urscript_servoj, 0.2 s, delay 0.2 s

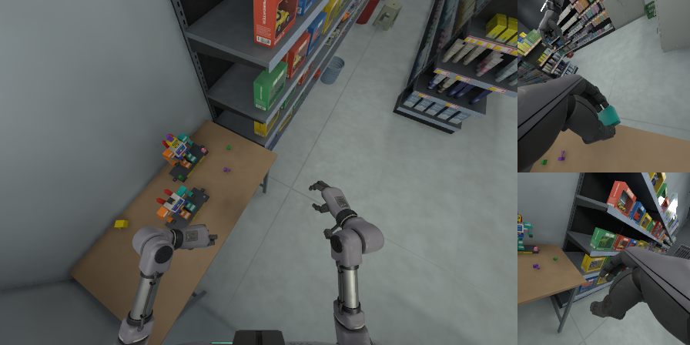R joints -21 4 136 20 -58 0, 404 -214 331, 31 29 -90, 94 7 34, 50, tips 15 15 124, 23 79 125, 5 79 125, -11 40 66, -27 37 60. L joints -27 19 136 50 -90 -61, 244 212 244, 1 0 -100, -17 99 0, 32, tips 15 -22 125, 22 -69 125, 5 -69 125, -12 -42 56, -28 -40 51. Torso joints 670. Base. Head 0 66. Camera 219 0 980, 41 0 -91, 0 -100 0
servoj([-0.3678, 0.0726, 2.3732, 0.3499, -1.0082, 0.0047]) # right
rq_move(123) # right
set_thumb([0.015, 0.015, 0.124]) # right
set_index([0.023, 0.079, 0.125]) # right
set_middle([0.005, 0.079, 0.125]) # right
set_ring([-0.011, 0.040, 0.066]) # right
set_little([-0.027, 0.037, 0.060]) # right
servoj([-0.4651, 0.3235, 2.3750, 0.8807, -1.5739, -1.0725]) # left
rq_move(170) # left
set_thumb([0.015, -0.022, 0.125]) # left
set_index([0.022, -0.069, 0.125]) # left
set_middle([0.005, -0.069, 0.125]) # left
set_ring([-0.012, -0.042, 0.056]) # left
set_little([-0.028, -0.040, 0.051]) # left
set_torso([0.670])
set_base([0.000, 0.000, 0.0000])
set_head([0.0012, 1.1525])

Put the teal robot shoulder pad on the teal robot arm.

servoj([-0.3685, 0.0730, 2.3735, 0.3518, -1.0086, 0.0049]) # right
set_thumb([0.015, 0.014, 0.124]) # right
servoj([-0.2805, 0.1603, 2.4191, 0.8687, -1.9305, -1.1144]) # left
rq_move(209) # left
set_thumb([0.016, -0.037, 0.121]) # left
set_index([0.021, -0.060, 0.123]) # left
set_middle([0.005, -0.061, 0.123]) # left
set_little([-0.027, -0.040, 0.051]) # left
